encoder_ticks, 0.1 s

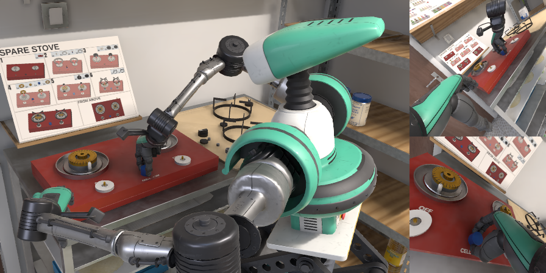R joints 125 3 -113 97 82 -89 130, 493 39 79, 0 1 -100, 77 -63 0, 24, tips 13 24 124, 24 62 125, 6 64 125, -10 43 56, -22 42 51. L joints 59 98 -57 99 154 -53 -80, 479 381 120, 23 -32 -92, -52 76 -39, 90, tips 15 6 125, 21 -99 126, 4 -99 125, -12 -100 122, -28 -99 104. Torso joints 179. Base. Camera -115 938 729, 38 -81 -44, -89 -44 5
3467,2084,758,3150,2977,1030,3533,24,13,24,124,24,62,125,6,64,125,-10,43,56,-22,42,51,2719,3167,1404,3175,3803,1445,1136,90,15,6,125,21,-99,126,4,-99,125,-12,-100,122,-28,-99,104,179,0,0,2048

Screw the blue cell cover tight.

3440,2036,768,3063,3045,949,3644,9,18,41,119,22,51,121,6,53,120,-10,43,56,-21,41,52,2717,3167,1402,3175,3805,1446,1133,90,15,6,125,21,-100,126,4,-99,125,-12,-100,122,-28,-100,105,180,0,0,2048
